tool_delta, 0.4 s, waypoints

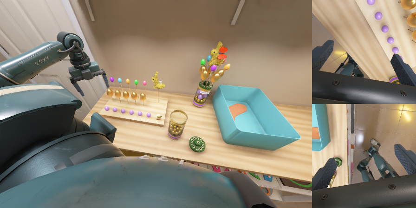R 530 119 -5, 0 100 -1, 15 -1 -99, 110. L -305 322 418, 1 100 0, 83 0 56, 110. Base. Head 37 46. Camera 604, 0 72 70, 100 0 0

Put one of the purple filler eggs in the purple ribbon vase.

R500499499 L504501508500500503460 B500500500
